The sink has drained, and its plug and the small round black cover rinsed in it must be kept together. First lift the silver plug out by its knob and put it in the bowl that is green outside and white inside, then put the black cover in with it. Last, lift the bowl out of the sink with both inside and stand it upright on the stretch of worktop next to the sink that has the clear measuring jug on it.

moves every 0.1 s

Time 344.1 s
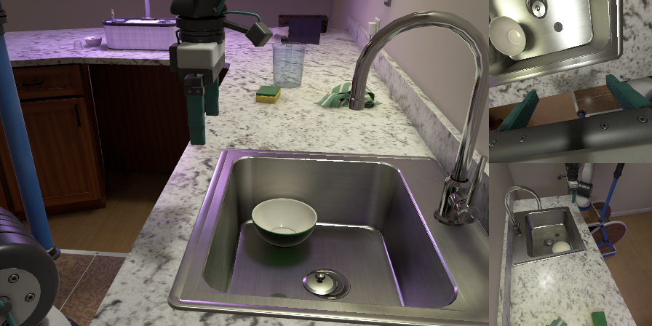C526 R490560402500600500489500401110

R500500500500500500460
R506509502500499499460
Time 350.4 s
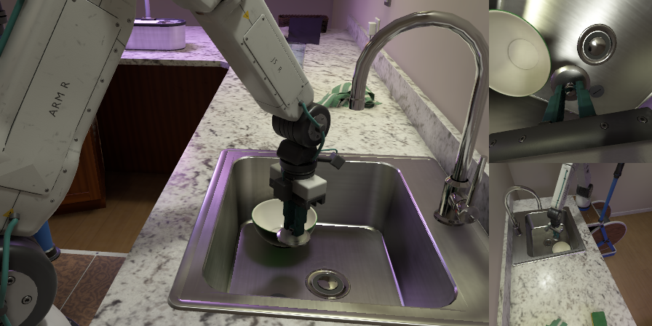C526 R530626432500600500557500418019

R496499550500493500500
R498504547501494500500
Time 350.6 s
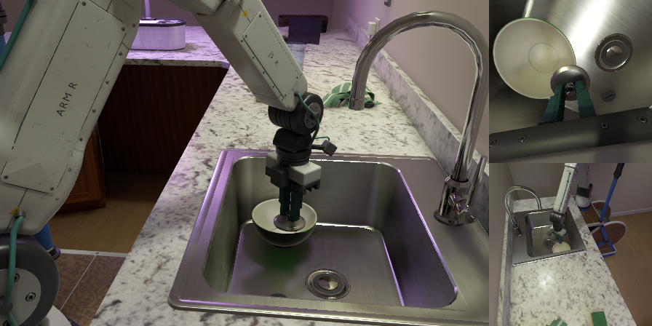C526 R529625440500600499561500421019

R499507541501495500500
R499507531501496500500
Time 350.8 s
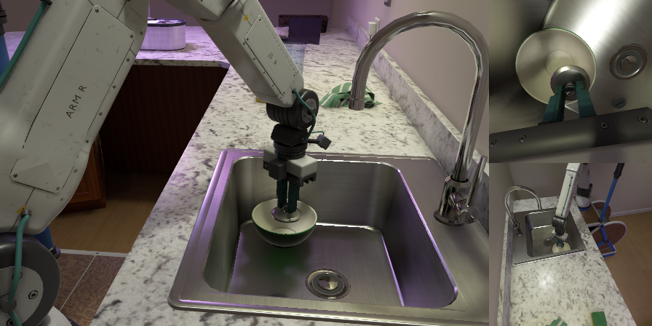C526 R529627452500600500565500424019

R499505520500497500500
hold
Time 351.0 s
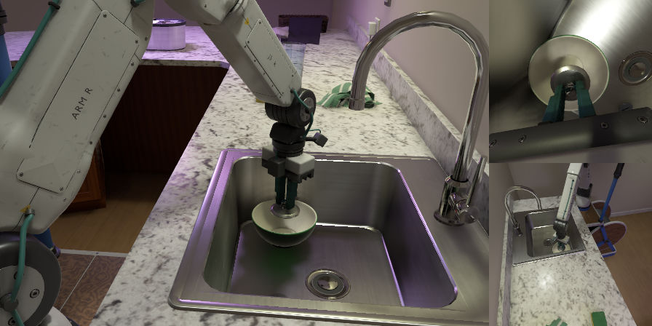C526 R528628457500600500567500426019

R500500501
hold
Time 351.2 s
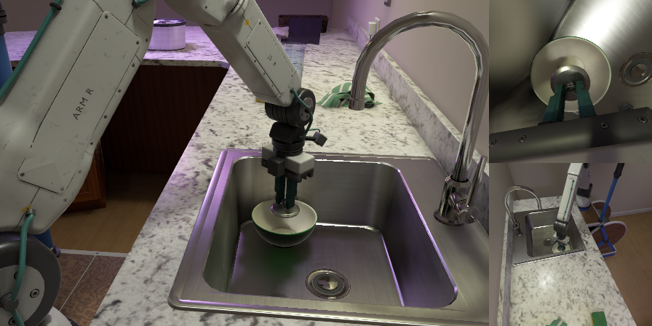C526 R528628457500600500567500426019

R500500500
R500508500
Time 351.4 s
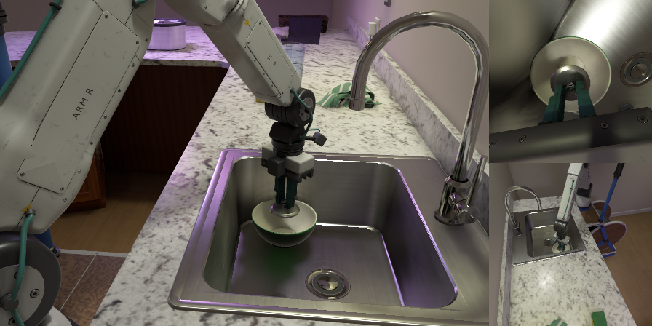C526 R528628457500600500567500426019

R500523499
R499532499
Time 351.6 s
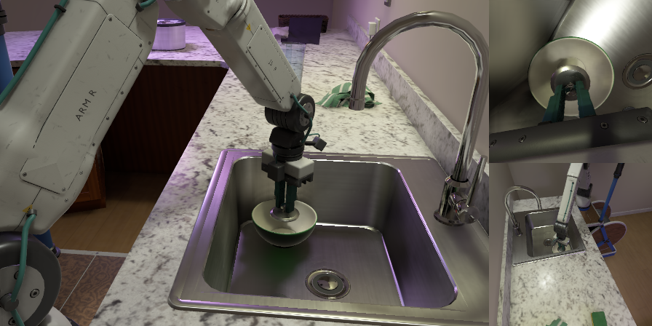C526 R528631457500600500567500426019

R499531499
R500525500
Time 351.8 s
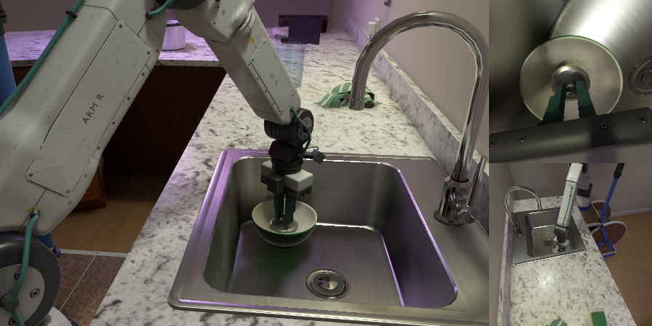C526 R528638457500600500567500426019

R500519500
R500512500
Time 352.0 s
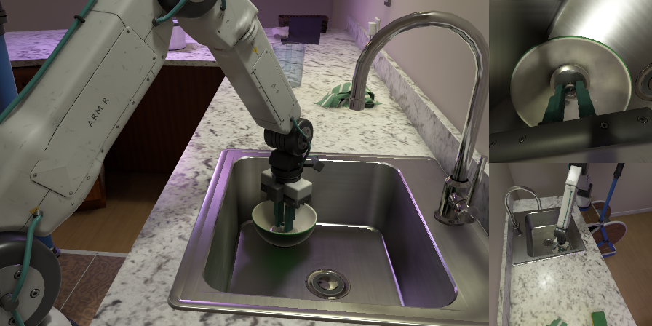C526 R528645457500600500567500426019

hold
hold
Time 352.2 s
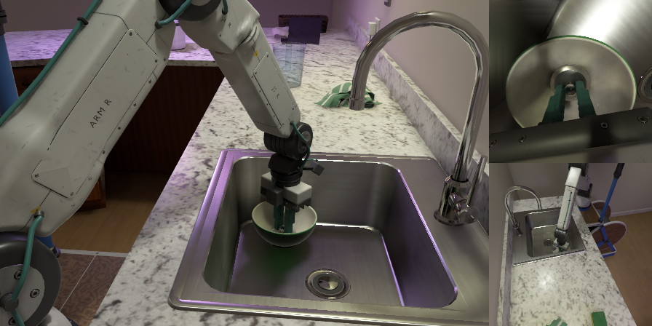C526 R528646457500600500567500426019

R500500500
hold
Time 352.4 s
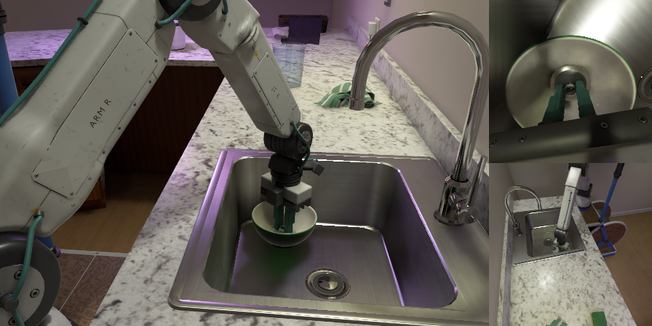C526 R528646457500600500567500426019

R500500500500500500540
hold
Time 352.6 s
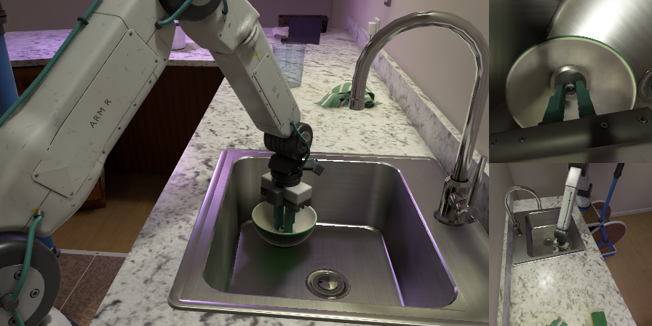C526 R528646457500600500567500426019

hold
hold
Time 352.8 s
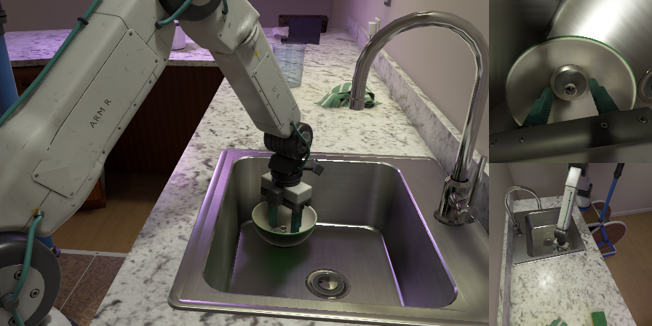C526 R528646457500600500567500426058

hold
hold
R499491498500501500500
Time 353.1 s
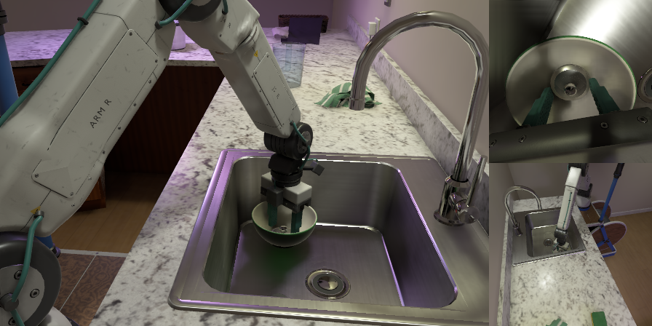C526 R528646457500600500567500426059

R497474495500503500500
R495463489500508500500
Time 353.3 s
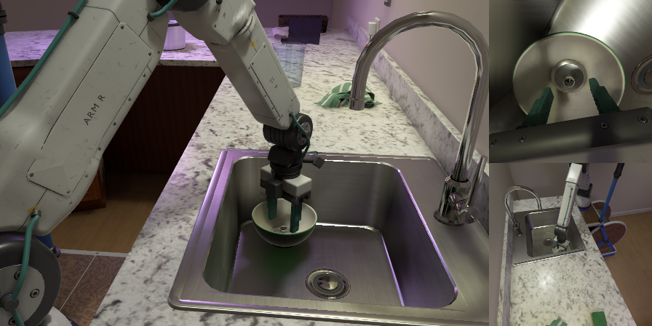C526 R527638456500600500564500423059

R493463481500513500500
R493472473500516501500
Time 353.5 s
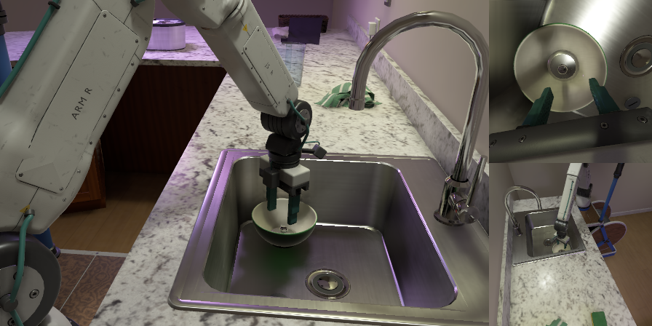C526 R526631451500600500555500417059

R494483469499517502500
R495493466499518502500
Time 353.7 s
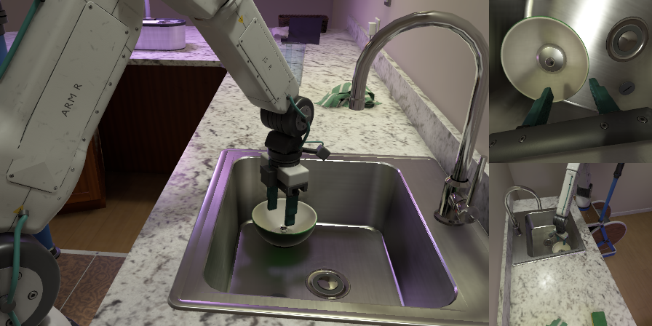C526 R525628443498600500543501410059

R495500462499518502500
R496504461499517502500
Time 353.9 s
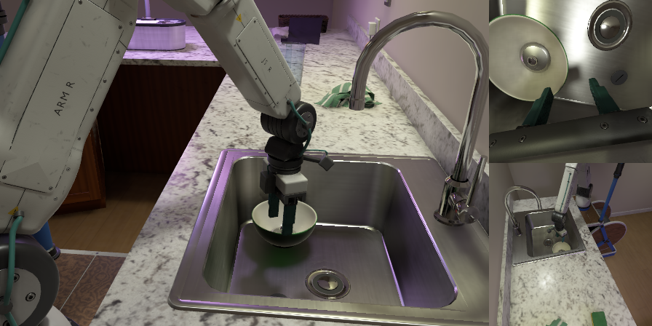C526 R524628435497600500530501405059

R496508461500518502500
R496511462500518502500
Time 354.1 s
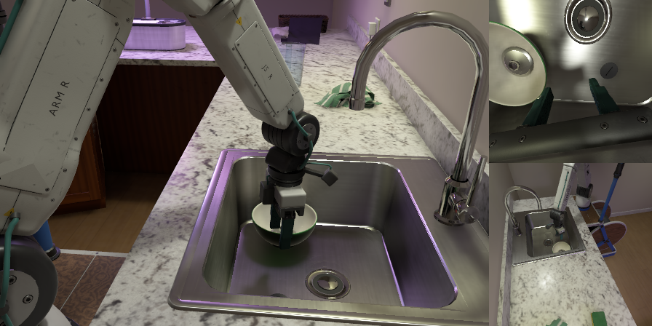C526 R523630426495600501517502401059

R497514462499517502500
R498515464499517502500
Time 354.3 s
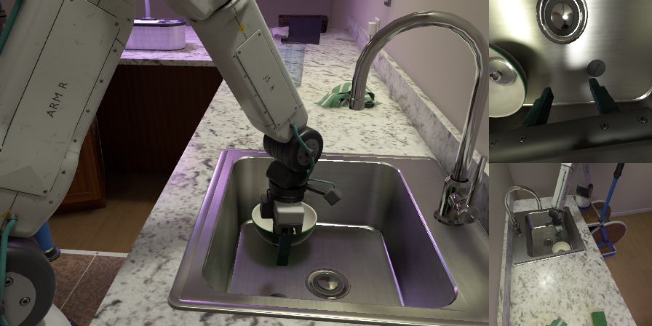C526 R522634418493600501503501400059

R497516467499517502500
R497515471499514502500
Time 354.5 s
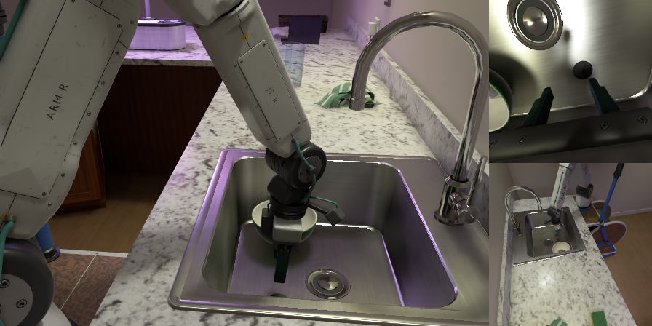C526 R522637411492600501491500400059

R498512477500511501500
R499507485500507500500
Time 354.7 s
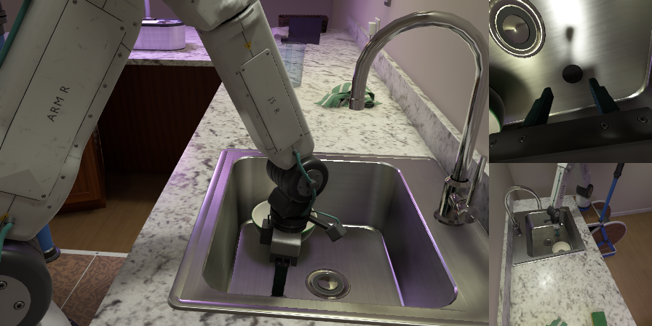C526 R521640406491600502483501401059

R500503494
hold
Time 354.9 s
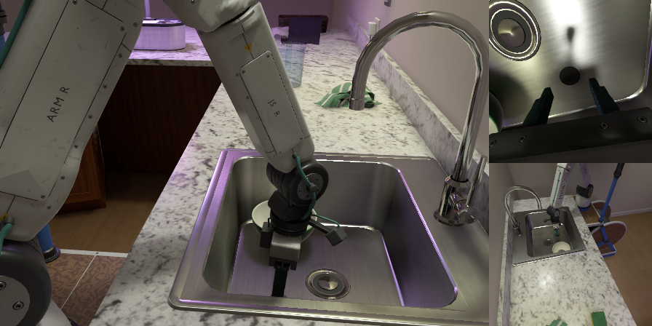C526 R522640405492600502482501402059

hold
hold
R499509501
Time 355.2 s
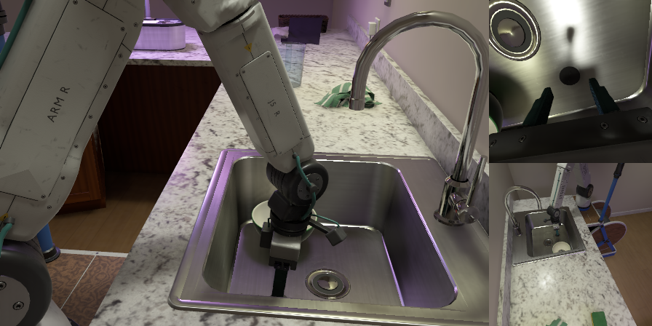C526 R522640405492600502482501402059

R498519501
R498521500
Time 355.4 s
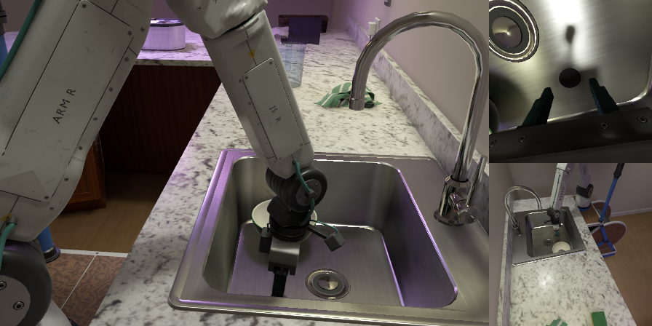C526 R521644406492600502483500402059

R498518500
R499514500
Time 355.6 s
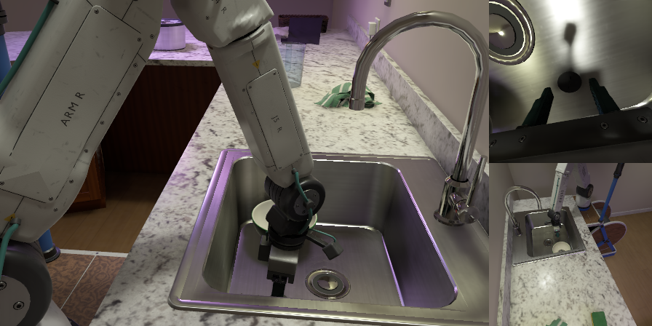C526 R521648406492600502482500402059

R499510500
R500505500
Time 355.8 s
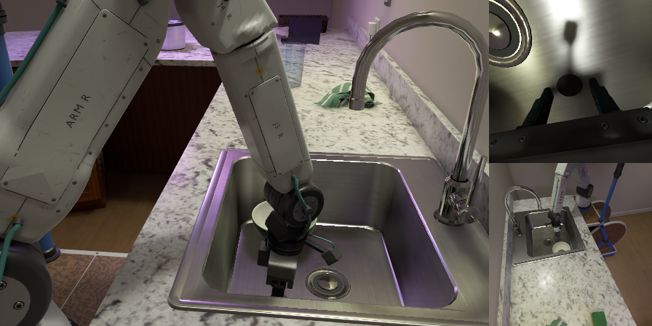C526 R521651406492600502482500402059

hold
hold
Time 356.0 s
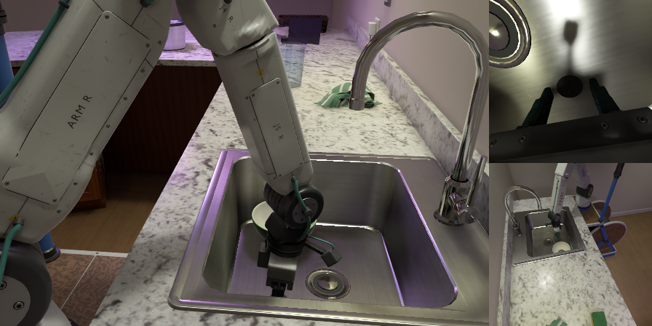C526 R521651406492600502483500402059

R500500500500500500460
R500500500500500500460
R500500500500500500460
hold
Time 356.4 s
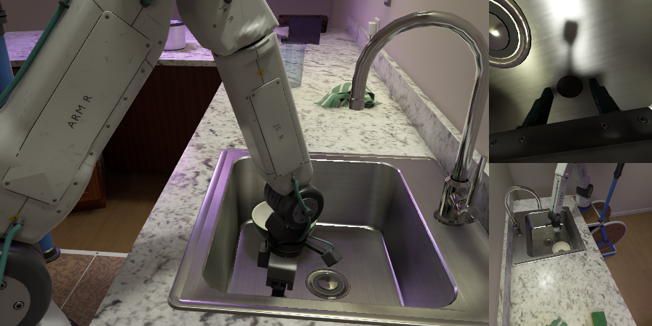C526 R521651406492600502483500402048

hold
R500500500500500500460
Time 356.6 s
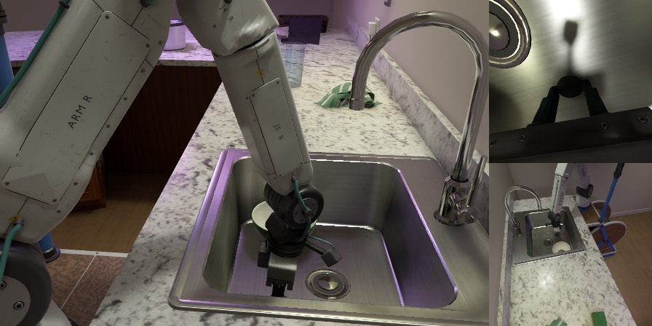C526 R521651406492600502483500402040

R500498501
R502488505500501501500
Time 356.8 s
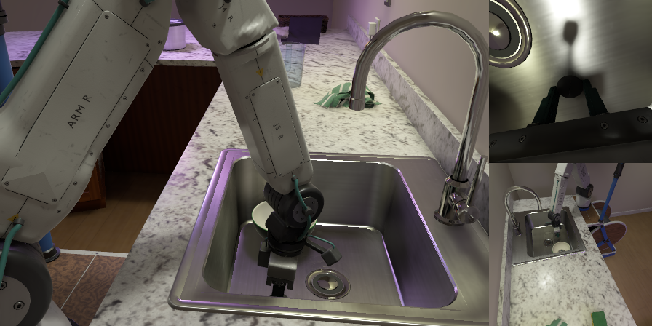C526 R521651406492600502482500402040

R505476511
R510469523501502500500
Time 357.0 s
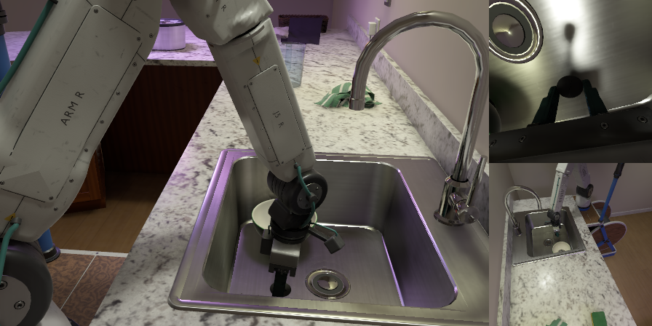C526 R522644409491600502481501402040

R512466534501503500500
R513468541501503500500
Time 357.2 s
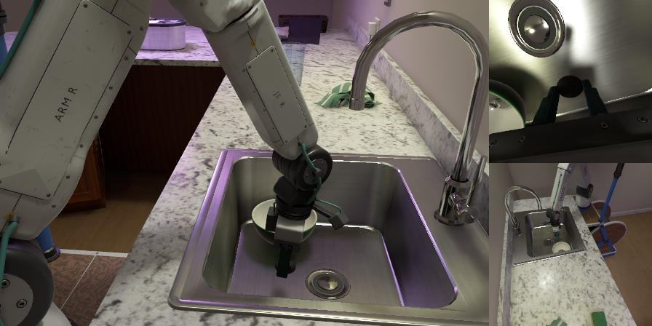C526 R525637418491600503479501402040

R513473545501503500500
R513480549501504500500
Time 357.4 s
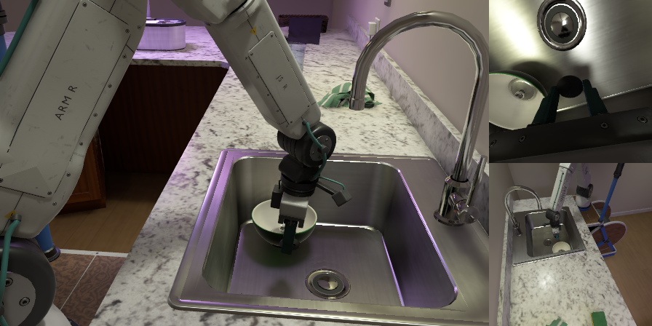C526 R527632425491600504477501403040

R513487551500504499500
R513496550499504500500
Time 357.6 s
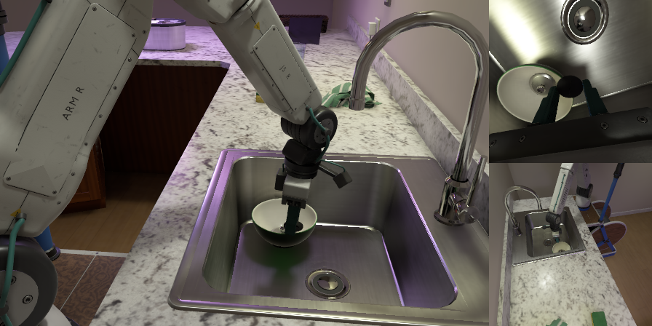C526 R530629437492600504474501403040

R513501547499503500500
R511503538500503500500
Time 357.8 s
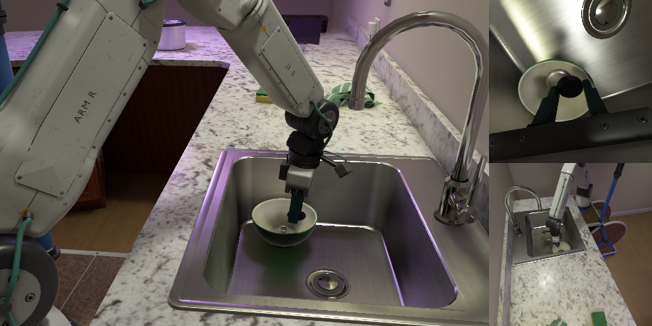C526 R533629450492600502471500404040

R508503528
R505502515500501500500
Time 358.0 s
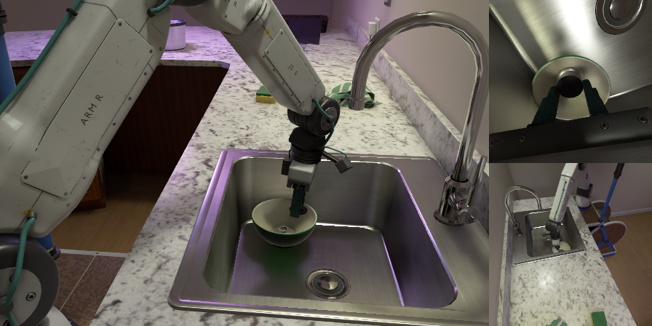C526 R535630454492600503470500405040

hold
hold
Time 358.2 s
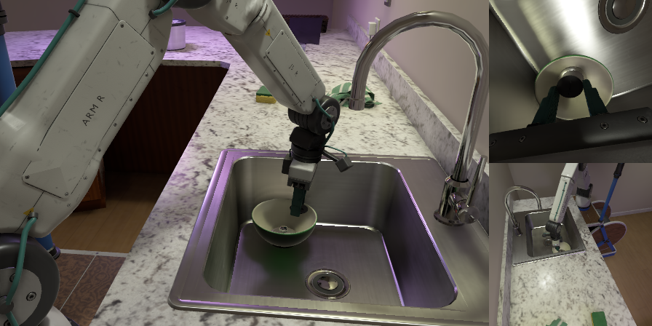C526 R535630455492600503470500405040

hold
R500513499
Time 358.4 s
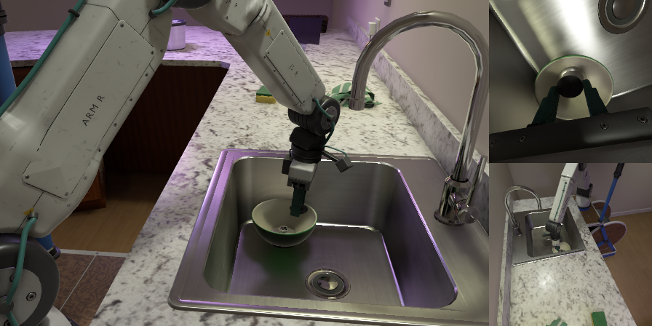C526 R535631455492600503470500405040

R500526499
R500530499
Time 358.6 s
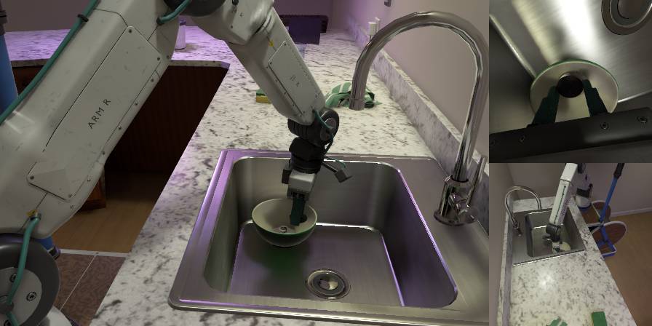C526 R535637455491600503470500405040

R499525500
R500520500
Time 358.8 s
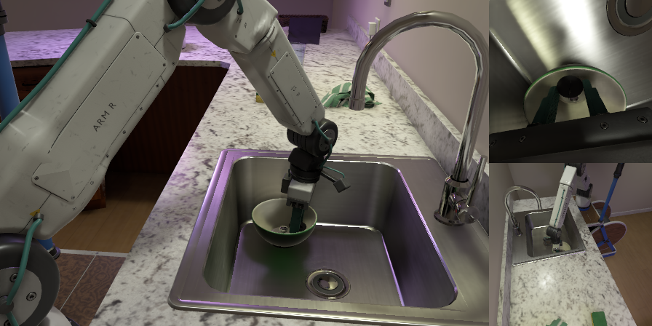C526 R535643455491600502470500405040

R500514500
R500507500
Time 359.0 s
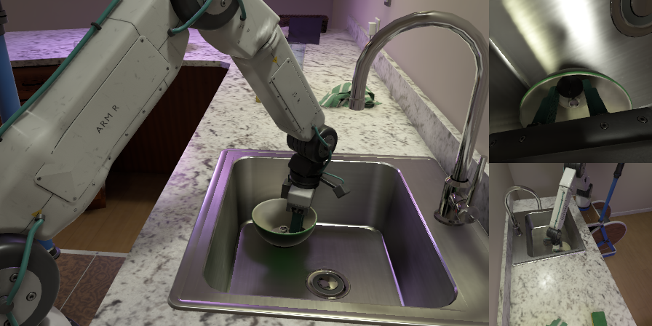C526 R535645455492600503470500405040

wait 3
R500500500500500500510
R500500500500500500508
hold
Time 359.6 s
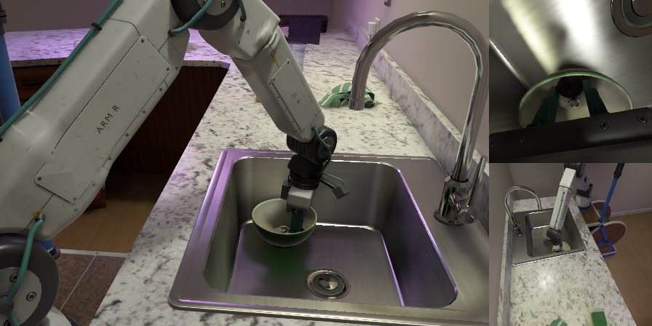C526 R535646455492600503470500405040

hold
hold
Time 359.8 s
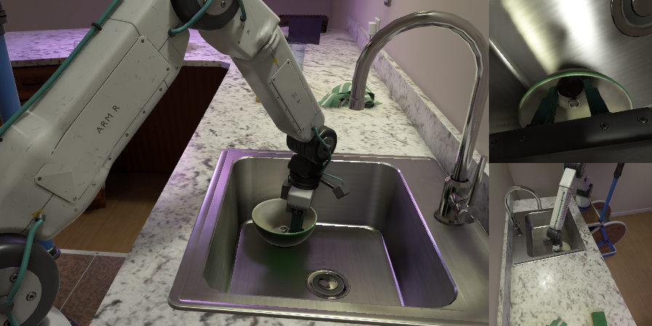C526 R535646455492600503470500405050

hold
R499490498501499499500
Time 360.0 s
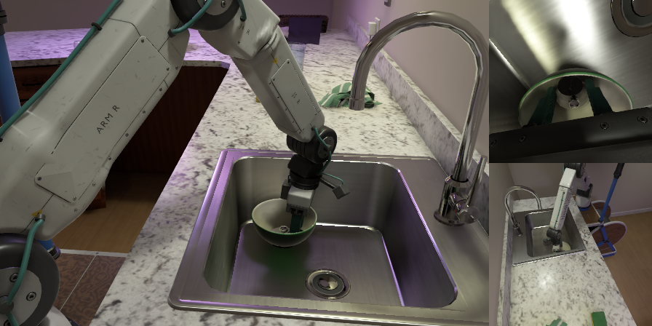C526 R535646455492600503470500405048

R498473494503498498500
R495463488507495497500
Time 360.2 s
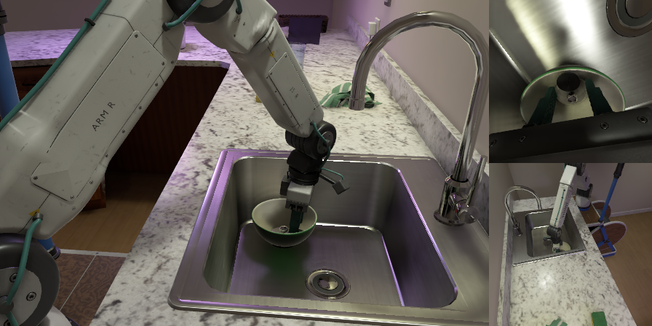C526 R535640454493600505471502404048

R490465481510491495500
R487475475512489494500
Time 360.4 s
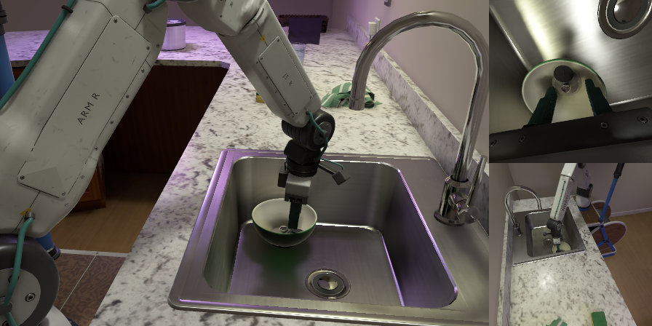C526 R533634451495599510475508403048

R487489472512489494500
R490500474511490495500
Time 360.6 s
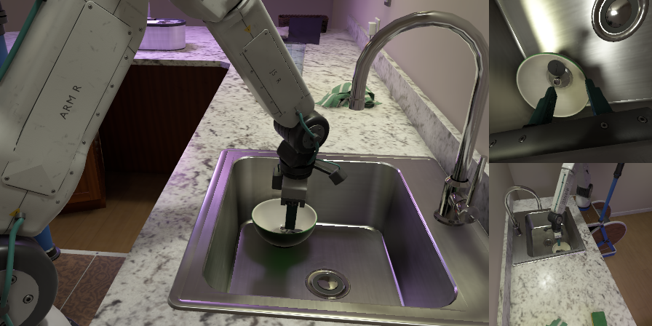C526 R530629443499598521487521403048

R492504479509492496500
R494504486506495498500
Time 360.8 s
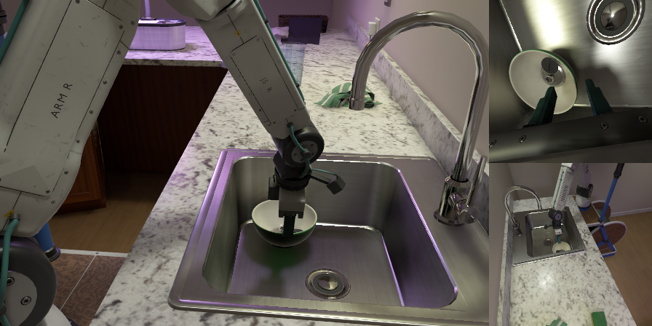C526 R528630439501596528493528404048

R497502494502498499500
hold
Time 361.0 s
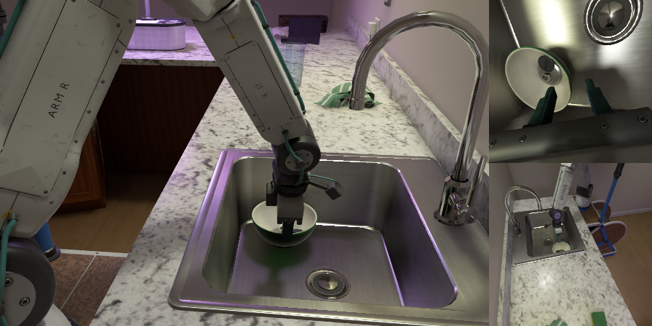C526 R527631437501595530495530405048

hold
R500509503500500500483
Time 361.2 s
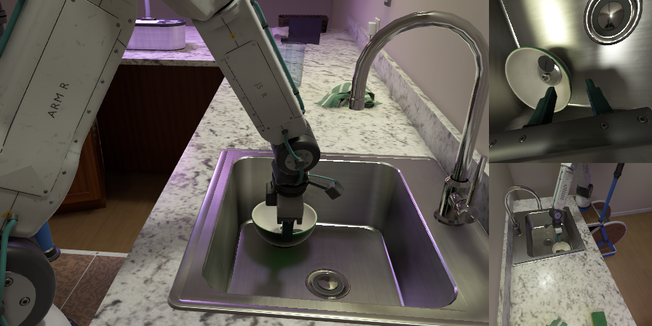C526 R527631437501595530495530405048

R500517506
R501519506
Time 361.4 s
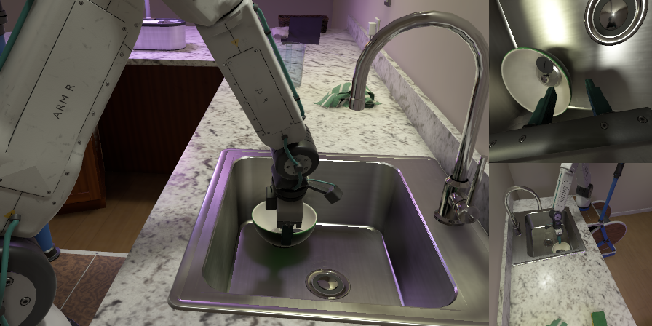C526 R527635438501595530495530405048

R500516505
R500513504
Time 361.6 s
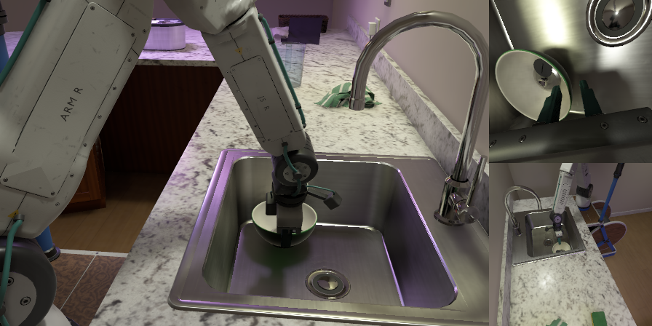C526 R527638439501595530495530405031

R500509503
R500505502
